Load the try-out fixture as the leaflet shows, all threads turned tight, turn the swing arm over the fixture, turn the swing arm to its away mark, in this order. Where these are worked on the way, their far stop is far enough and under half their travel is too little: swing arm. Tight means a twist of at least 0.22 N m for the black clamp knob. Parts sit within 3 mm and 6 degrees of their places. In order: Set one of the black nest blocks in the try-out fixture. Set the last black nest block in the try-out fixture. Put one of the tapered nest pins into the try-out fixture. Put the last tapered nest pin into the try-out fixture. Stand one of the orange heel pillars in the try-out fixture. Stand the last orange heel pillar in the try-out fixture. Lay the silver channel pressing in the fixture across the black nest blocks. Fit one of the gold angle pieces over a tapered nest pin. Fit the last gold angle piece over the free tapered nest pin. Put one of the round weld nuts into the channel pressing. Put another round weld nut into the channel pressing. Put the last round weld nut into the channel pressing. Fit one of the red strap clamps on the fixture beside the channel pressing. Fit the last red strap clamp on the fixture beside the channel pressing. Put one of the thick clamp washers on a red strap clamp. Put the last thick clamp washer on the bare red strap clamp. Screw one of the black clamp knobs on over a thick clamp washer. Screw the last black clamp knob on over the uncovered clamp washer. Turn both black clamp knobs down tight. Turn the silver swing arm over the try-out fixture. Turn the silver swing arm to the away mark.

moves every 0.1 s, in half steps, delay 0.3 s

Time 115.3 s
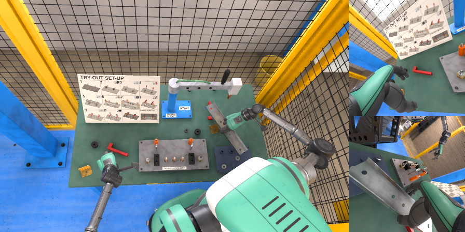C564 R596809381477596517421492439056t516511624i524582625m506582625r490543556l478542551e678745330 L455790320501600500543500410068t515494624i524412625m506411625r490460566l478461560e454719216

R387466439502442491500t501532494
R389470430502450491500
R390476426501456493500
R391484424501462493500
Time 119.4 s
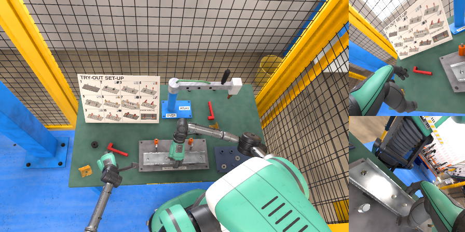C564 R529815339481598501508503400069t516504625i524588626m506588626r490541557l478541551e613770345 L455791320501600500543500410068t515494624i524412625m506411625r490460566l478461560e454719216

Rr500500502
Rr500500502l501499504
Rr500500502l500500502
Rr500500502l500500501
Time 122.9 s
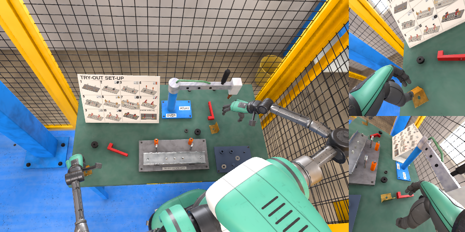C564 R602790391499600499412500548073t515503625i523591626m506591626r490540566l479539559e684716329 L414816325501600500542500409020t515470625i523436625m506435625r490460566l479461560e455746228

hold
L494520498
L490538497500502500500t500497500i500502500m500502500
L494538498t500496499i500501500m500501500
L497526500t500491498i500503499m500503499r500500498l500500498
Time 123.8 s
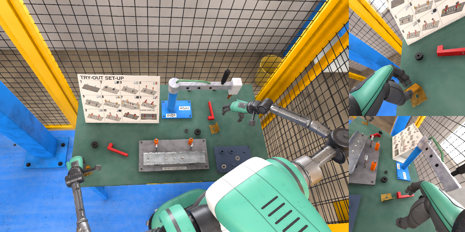C564 R602791391499600499412500548073t515503625i523591626m506591626r490540566l479539559e684716329 L412823325501600500542500409012t515464623i524438625m506438625r490460565l479461559e456749230

Lt499500501i500501501m500503501
Li500502501m500503501
Lt500497500i500505500m500505500
Lt500496500i500505500m500505500
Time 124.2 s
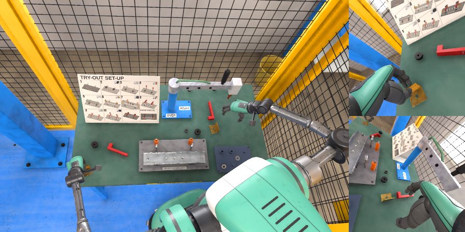C564 R602791391499600499412500548073t515503625i523591626m506591626r490540566l479539559e684716329 L412822325501600500542500409009t516463623i523439625m506439625r490460565l479461559e456749230

Li500505500m500505500
Lt500497500i500505500m500505500
Lt500500499i500503500m500501500
Lt501495498i499502499m500502498r500500499l500500499
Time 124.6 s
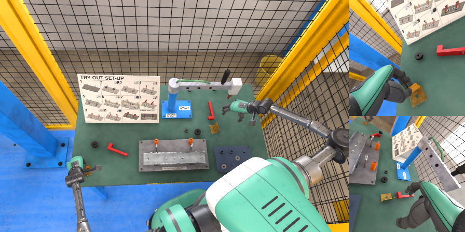C564 R602791391499600499412500548073t515503625i523591626m506591626r490540566l479539559e684716329 L412823325501600500542500409002t515461624i524444626m506445626r490460566l479461560e456749230

Lt501489496i499503498m500504497r500500497l500500497
Lt501486496i499504498m500505497l501500497
L500502500t501488496i499505498r500500497
Lm499506497r500500497l501499497
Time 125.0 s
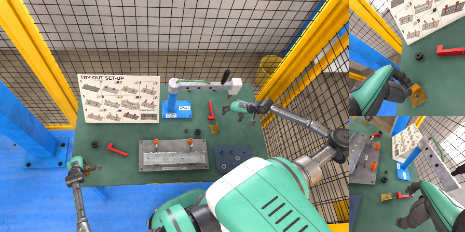C564 R602791391499600499412500548073t515503625i523591626m506591626r490540566l479539559e684716329 L412823325501600500542500409000t515461624i523446626m506446625r490460566l479461559e456749230

Lr500500497
Lr500500497
L503498500r500500497l500500498
L509480502500496500500
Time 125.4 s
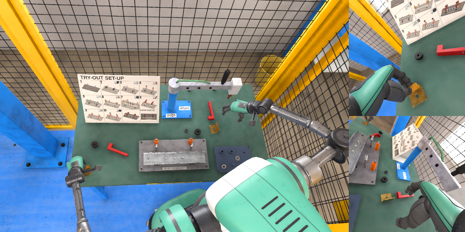C564 R602791391499600499412500548073t515503625i523591626m506591626r490540566l479539559e684716329 L412823325501600500542500409000t515459624i523446625m506446625r490460562l479460556e456749230

L523460503500488500500r500499497l500500498
L558454508498472499500
L588456515498456499500
L606460519498448499500r499499499l500499499
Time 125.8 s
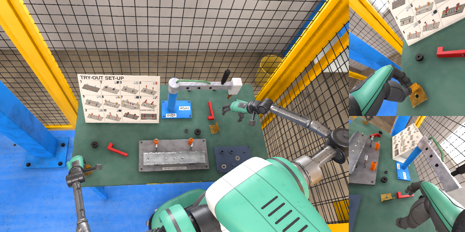C564 R602791391499600499412500548073t515503625i523591626m506591626r490540566l479539559e684716329 L415818325501600500545500411000t515459624i523446625m506446625r491460558l479460553e456747228

L613468520498444496500
L617474521499444494500
L617476521499446494500r500499499l500499499
L617476521502450494500
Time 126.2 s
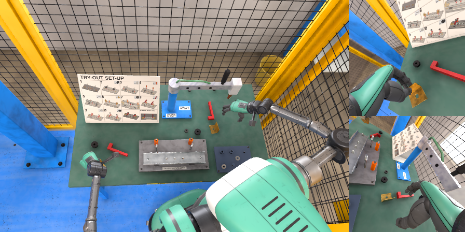C564 R603791391499600499412500548073t515503625i523591626m506591626r490540566l479539559e684716329 L433810328502600500571499429000t515459624i523446625m506446625r490459557l479459552e456746226

L619478519502452494500
L619478519502454494500
L616478519501456493500
L595484516498464493500e536528583
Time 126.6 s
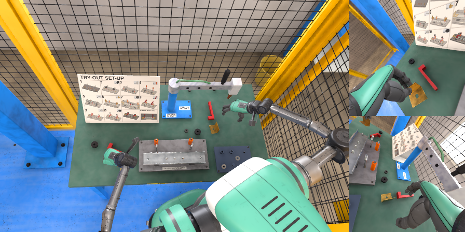C564 R602791391499600499412500548073t515503625i523591626m506591626r490540566l479539559e684716329 L458804332505600503592496462000t515459624i523446625m506446625r490458556l478458551e460758236

L574492511495474493500e484462577
L559498507494476492500e450410578
L538508500492478494500e462418562
L524520499492484494500e489462535
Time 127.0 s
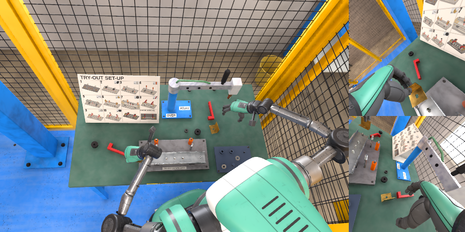C564 R603791391499600499412500548073t515503625i523591626m506591626r490540566l479539559e684716329 L483800337508599506599492493000t515459624i523446625m506446625r490458556l478458551e467766257

L516524500e502494517
L508514499497498497500
L503504500
hold
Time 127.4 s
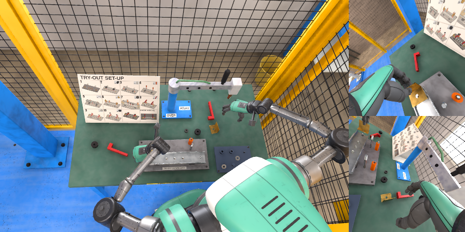C564 R602791391499600499412500548073t515503625i523591626m506591626r490540566l479539559e684716329 L489803337511599503599489505000t515459624i523446625m506446625r490458556l478458551e463756265

hold
hold
hold
hold
L502502501
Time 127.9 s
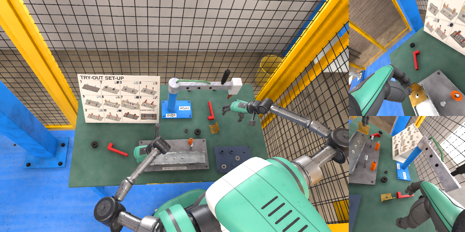C564 R602791391499600499412500548073t515503625i523591626m506591626r490540566l479539559e684716329 L489803337512599502599488506000t515459624i523446625m506446625r490458556l478458551e463757266

hold
L500502500
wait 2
L500504497501498506500
L499508494502498510500e498490506
L499510494501498508500e498488506
L498510496501498506500e499494504
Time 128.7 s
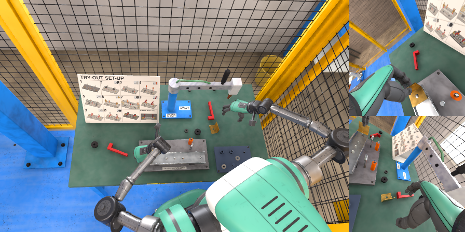C564 R602791391499600499412500548073t515503625i523591626m506591626r490540566l479539559e684716329 L489803337512599502599488505000t515459624i523446625m506446625r490458556l478458551e463757266

L500512497e500498503
L500514500
L500510500
hold
